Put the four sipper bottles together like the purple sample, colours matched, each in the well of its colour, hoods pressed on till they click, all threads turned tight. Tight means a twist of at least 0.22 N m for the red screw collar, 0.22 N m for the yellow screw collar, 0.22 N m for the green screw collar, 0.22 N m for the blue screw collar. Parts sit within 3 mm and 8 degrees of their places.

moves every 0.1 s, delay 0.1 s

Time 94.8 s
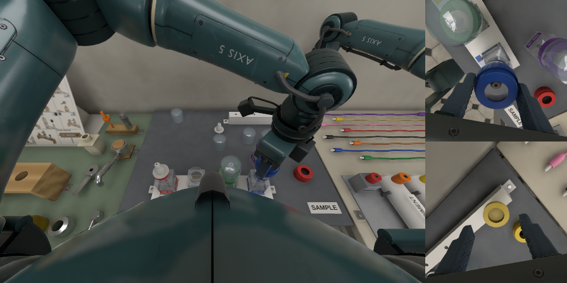C552 R585589376500600500587500451061e604530303 L534583298499600500571501571054e464506309 E500552

R500515500 L500519500
R500507500 L500513500
L500507500
R500500500
hold
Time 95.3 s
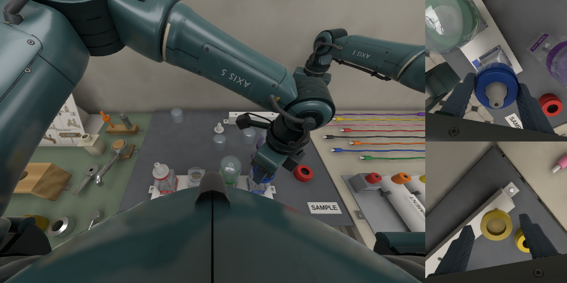C552 R585596376500600500587500451061e604533304 L534591298500600500570500571054e465509309 E500552

L500500500
hold
L500500500500503500500
L500500500500520500500
L500499500500539500500
L500499500500548500500
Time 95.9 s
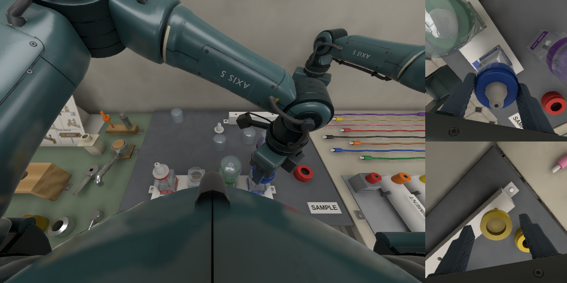C552 R585596376500600500587500451061e604533304 L534591298499600500579501562054e465510310 E500552

L500500501500550500500
L500500501500550499500
L500500501500550499500e497507503
L500500500501550500500
L500500500501550500500
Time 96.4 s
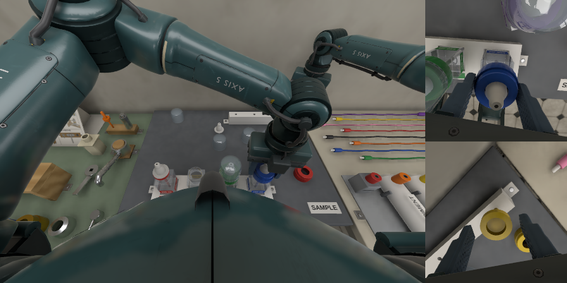C552 R585596376500600500587500451061e604533304 L534591298500600499597500476054e463516312 E500552

L500500500500550500500
L500500501500550500500
L501500500500550500500
L501500500500547500500
L501500500500533499500
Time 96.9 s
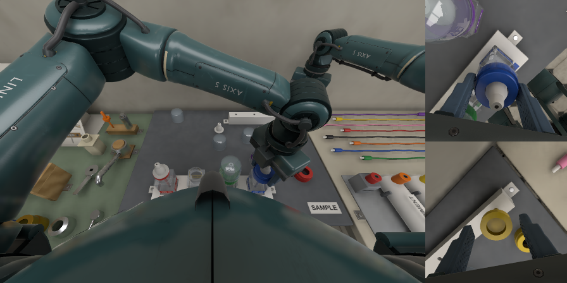C552 R585596376500600500587500451061e604533304 L534591298499600500539500408054e463521314 E500552

L500500500500518499510
L500500500500507499509
hold
L500500500500500500500
L500500500500496500500
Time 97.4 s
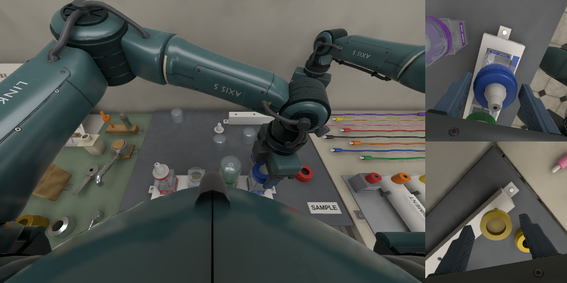C552 R585596376500600500587500451061e604533304 L534591298500600500507500400063e462522314 E500552

L500500500500478500500e502493498
L500500500500458500500
L500500500500448500500
L500500500500446500500
L500500500500445500500
